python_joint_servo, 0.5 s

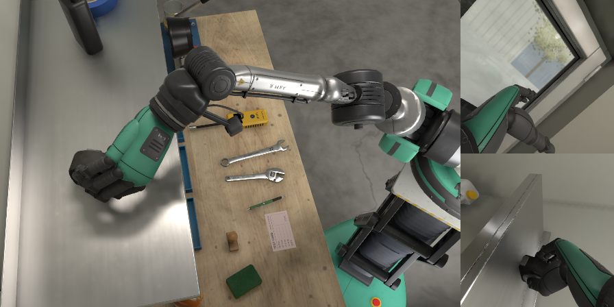R joints 141 16 125 23 48 59 92, 580 -573 32, 38 -72 -58, 88 47 0, 28, tips 16 23 125, 21 66 126, 4 66 126, -13 65 122, -27 63 109. L joints 8 105 61 138 66 -84 149, 328 236 62, 91 -41 -2, -41 -90 -14, 96, tips 15 12 123, 21 -106 124, 4 -106 125, -13 -107 122, -28 -104 102. Torso joints 461. Camera 696 -276 587, -40 -25 -88, -56 83 2
right.servo_j([2.460, 0.276, 2.178, 0.407, 0.841, 1.034, 1.607])
right.gripper.move(0.028)
right.move_thumb(0.016, 0.023, 0.125)
right.move_index(0.021, 0.066, 0.126)
right.move_middle(0.004, 0.066, 0.126)
right.move_ring(-0.013, 0.065, 0.122)
right.move_little(-0.027, 0.063, 0.109)
left.servo_j([0.136, 1.837, 1.060, 2.412, 1.151, -1.463, 2.608])
left.gripper.move(0.096)
left.move_thumb(0.015, 0.012, 0.123)
left.move_index(0.021, -0.106, 0.124)
left.move_middle(0.004, -0.106, 0.125)
left.move_ring(-0.013, -0.107, 0.122)
left.move_little(-0.028, -0.104, 0.102)
torso.move(0.461)

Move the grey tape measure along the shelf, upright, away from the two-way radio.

right.servo_j([2.550, 0.233, 2.206, 0.521, 0.862, 1.052, 1.493])
right.gripper.move(0.011)
right.move_thumb(0.016, 0.051, 0.116)
right.move_index(0.020, 0.050, 0.121)
right.move_middle(0.004, 0.058, 0.122)
right.move_ring(-0.012, 0.061, 0.121)
right.move_little(-0.027, 0.061, 0.109)
left.servo_j([0.139, 1.831, 1.062, 2.414, 1.153, -1.465, 2.604])
